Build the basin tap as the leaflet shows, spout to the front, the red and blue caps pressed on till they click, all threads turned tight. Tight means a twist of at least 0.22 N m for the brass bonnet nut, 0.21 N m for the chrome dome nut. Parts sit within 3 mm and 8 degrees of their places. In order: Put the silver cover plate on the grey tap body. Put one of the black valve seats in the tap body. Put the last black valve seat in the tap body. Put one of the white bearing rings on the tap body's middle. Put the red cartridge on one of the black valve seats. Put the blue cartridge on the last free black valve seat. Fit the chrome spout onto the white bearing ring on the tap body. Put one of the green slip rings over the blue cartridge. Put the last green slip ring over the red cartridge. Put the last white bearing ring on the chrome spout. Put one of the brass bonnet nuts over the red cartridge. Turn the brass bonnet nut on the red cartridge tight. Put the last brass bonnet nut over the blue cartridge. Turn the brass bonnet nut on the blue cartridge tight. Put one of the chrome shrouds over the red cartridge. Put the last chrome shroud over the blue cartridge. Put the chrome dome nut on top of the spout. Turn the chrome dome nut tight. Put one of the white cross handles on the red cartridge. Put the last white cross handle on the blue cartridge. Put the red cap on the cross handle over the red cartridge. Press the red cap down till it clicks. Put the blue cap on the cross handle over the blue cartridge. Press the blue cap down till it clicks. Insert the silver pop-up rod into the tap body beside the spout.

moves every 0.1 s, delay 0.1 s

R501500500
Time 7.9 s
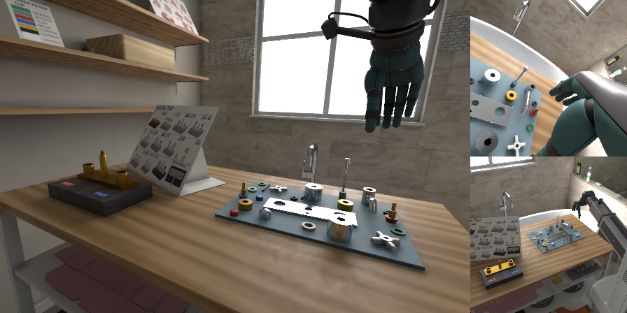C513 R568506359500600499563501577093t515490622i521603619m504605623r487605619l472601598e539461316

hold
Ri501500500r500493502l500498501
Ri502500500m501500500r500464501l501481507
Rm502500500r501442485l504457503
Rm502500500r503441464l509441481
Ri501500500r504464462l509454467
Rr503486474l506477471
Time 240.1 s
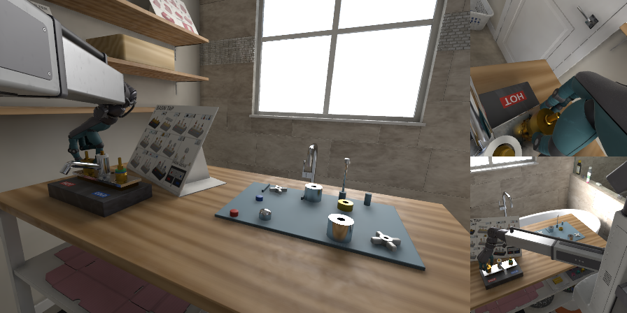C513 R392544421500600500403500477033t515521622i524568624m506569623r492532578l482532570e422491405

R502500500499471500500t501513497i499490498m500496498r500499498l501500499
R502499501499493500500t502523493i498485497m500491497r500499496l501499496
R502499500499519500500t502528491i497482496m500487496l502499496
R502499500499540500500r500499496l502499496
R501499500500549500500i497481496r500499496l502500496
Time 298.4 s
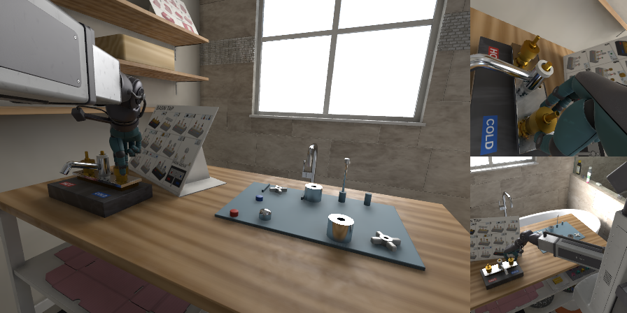C513 R426544403500600498465502594029t513524622i525569623m505568622r492528566l483531557e443491356

R499499501502551500500r500501497
R499499501502550500500
R499499502501550499500
R499499502500550499500
R499499503501551499500t509528490
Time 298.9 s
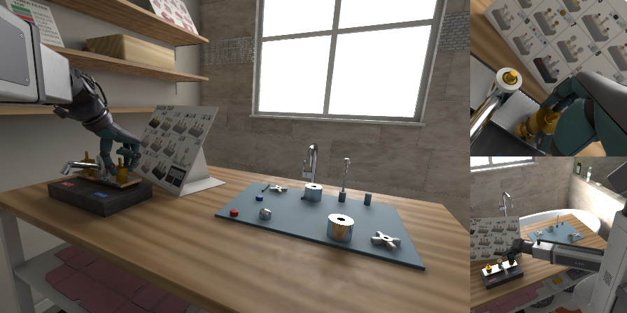C513 R426544403499600499563501577029t511524621i525568623m505568622r492529564l483531557e419491355

R500499503501550499500
R500499503500550500500
R500499503500550500500
R501499503500550499500t511528490i497484496
R501499503500550499500
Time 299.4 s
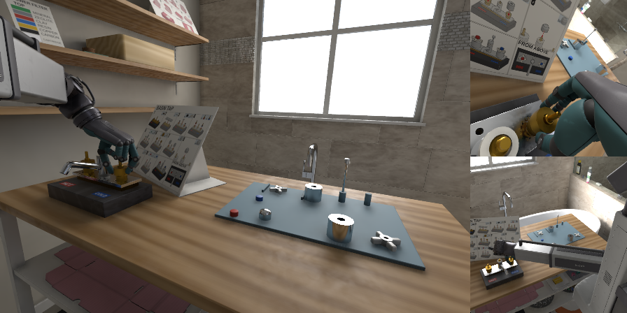C513 R426544403500600500600500495029t512524622i524569623m505568622r492529564l483531557e406492376

R501499503499549500500
R502499503499532500500
hold
R502499503500502500500
hold
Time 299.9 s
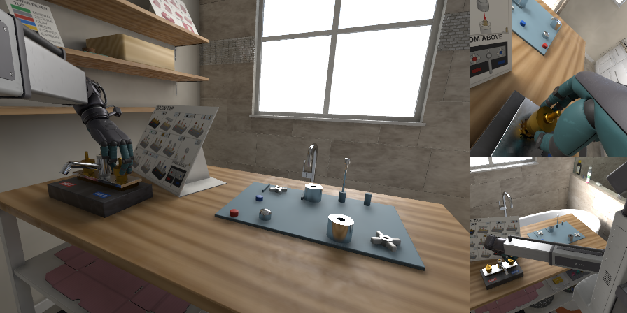C513 R425544403501600500587499450029t513525622i524570623m505569622r492529564l483531557e407492389

Rt508522493i498485497m501492498
R503499502t503508498i499494499m500497499r500500499
R503500501500499500500t500499500i500501500m500500499r500499500l500500499
R503500501500498500500m500501500r499500500l499500500
R503499501500496500500t501500500i500501500r500501500l500500501
R502499501500479500500t501500500i500501500m500501500l501500501
